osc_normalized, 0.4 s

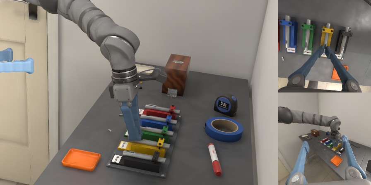R 440 -169 264, 68 73 -7, 73 -67 16, 124. L 712 -50 52, 23 0 -97, 0 -100 0, 3. Camera 886 -983 620, -17 89 -42, 97 22 8

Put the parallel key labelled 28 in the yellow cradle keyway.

[0.000, 0.000, 0.000, 0.000, 0.000, 0.000, -1.00, 0.097, 0.006, 0.007, -0.002, -0.143, -0.001, 0.99]
